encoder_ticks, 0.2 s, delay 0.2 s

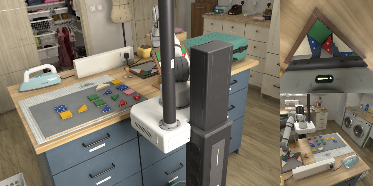R joints 29 57 71 0 53 106, 647 -326 22, -1 0 -100, -71 70 1, 35. Torso joints 593. Base. Camera -760 692 683, 77 -46 -45, -55 -83 -8
2378,2697,2851,2046,2648,3249,35,593,0,0,2048

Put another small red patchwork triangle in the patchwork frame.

2383,2693,2864,2046,2640,3245,50,593,0,0,2048
